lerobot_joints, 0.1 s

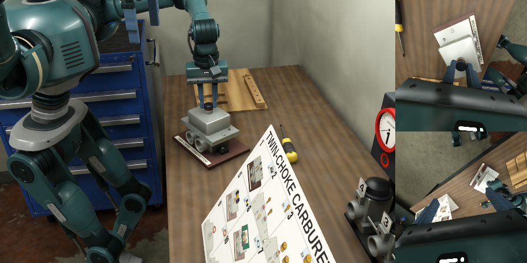R joints 148 31 -116 93 -42 98 -127, 389 -147 411, 0 0 -100, 0 100 0, 110. L joints 101 12 -101 81 -79 84 -6, 485 9 148, 0 2 -100, -96 -28 -1, 25. Torso joints 419. Base. Camera 738 -925 674, -25 80 -54, 96 26 -5
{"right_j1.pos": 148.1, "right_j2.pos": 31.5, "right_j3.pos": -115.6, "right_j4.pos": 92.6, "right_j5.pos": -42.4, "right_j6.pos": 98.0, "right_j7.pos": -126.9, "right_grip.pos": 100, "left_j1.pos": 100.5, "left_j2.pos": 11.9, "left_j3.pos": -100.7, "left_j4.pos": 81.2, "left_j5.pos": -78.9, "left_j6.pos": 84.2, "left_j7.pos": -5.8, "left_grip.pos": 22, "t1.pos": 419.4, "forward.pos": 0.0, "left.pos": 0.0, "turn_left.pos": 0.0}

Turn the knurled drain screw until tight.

{"right_j1.pos": 148.2, "right_j2.pos": 31.4, "right_j3.pos": -115.5, "right_j4.pos": 92.3, "right_j5.pos": -42.3, "right_j6.pos": 98.3, "right_j7.pos": -127.0, "right_grip.pos": 100, "left_j1.pos": 100.5, "left_j2.pos": 12.2, "left_j3.pos": -100.3, "left_j4.pos": 81.3, "left_j5.pos": -78.9, "left_j6.pos": 84.4, "left_j7.pos": -33.3, "left_grip.pos": 0, "t1.pos": 417.6, "forward.pos": 0.1, "left.pos": -0.1, "turn_left.pos": 0.0}
